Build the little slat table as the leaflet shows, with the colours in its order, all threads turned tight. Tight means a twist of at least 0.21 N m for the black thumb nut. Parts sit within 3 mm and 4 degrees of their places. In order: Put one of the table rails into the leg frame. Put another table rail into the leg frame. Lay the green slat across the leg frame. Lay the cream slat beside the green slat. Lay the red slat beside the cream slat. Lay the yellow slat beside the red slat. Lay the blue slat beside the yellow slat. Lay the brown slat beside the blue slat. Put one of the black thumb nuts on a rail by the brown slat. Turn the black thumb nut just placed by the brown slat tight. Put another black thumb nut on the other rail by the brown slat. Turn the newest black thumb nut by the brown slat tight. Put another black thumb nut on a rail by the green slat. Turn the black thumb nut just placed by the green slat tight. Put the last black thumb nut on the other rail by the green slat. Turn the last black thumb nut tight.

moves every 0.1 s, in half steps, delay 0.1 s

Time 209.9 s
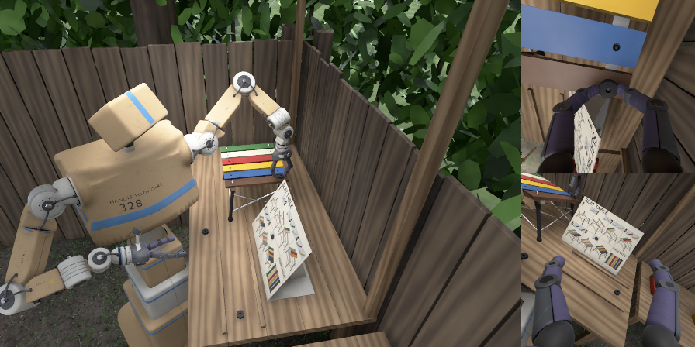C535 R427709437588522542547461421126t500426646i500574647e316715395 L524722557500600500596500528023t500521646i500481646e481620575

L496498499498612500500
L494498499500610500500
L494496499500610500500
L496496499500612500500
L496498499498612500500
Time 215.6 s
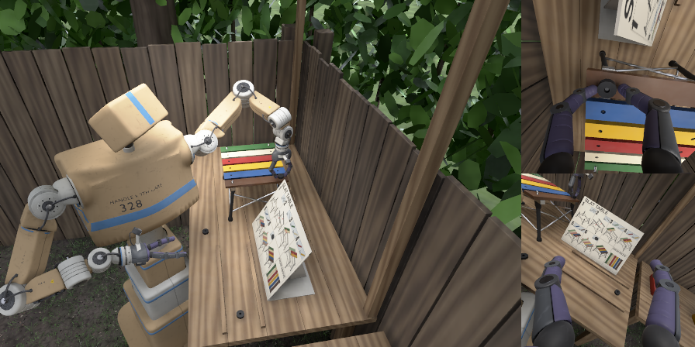C535 R427709437588522542547461421126t500426646i500574647e316716394 L524722557500600500405500468029t500522646i500477647e481632583

Lt500496500i500499500
Lt500499500i500504499
Lt500495498i500513497
Lt500490496i500520493
Lt500488495i500521492
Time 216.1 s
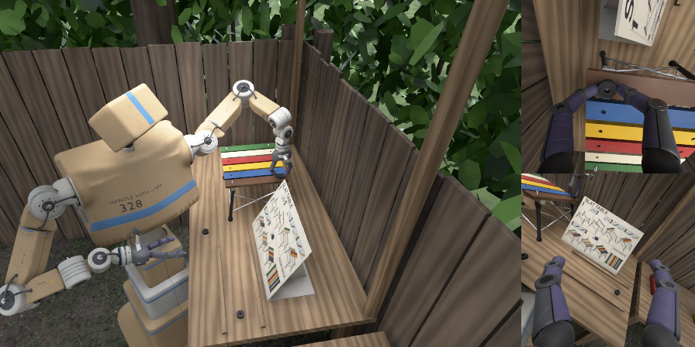C535 R427709437588522542547461421126t500426646i500574647e316716394 L524722557500600500405500468025t500520646i500479646e481632583

Lt500488496i500520493
L496496499500508500500
L496496499500544500500t500488496
L498496500500584500500
L498496500500608500500
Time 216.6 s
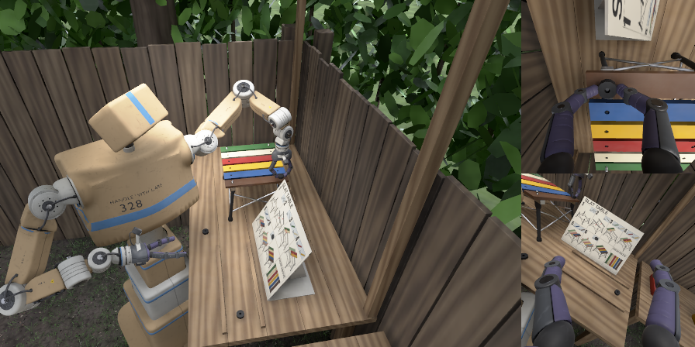C535 R427709437588522542547461421126t500426646i500574647e316715394 L524722557500600500400500498024t500519646i500479646e481631583

L496496499500610500500
L496496499500612500500
L496496499500612500500
L496496499498612500500e500480488
L496496499498612500500
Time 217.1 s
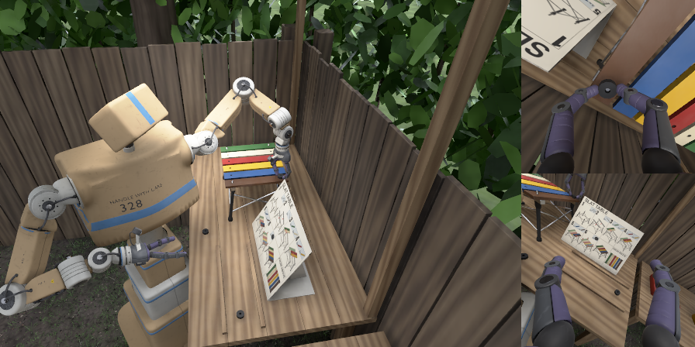C535 R427709437588522542547461421126t500426646i500574647e316715394 L524722557500600500442500582024t500520646i500480646e481627580

L496496499500614500500
L496496497500610500500
L496496497500610500500
L496496499500610500500
L496496499500612500500
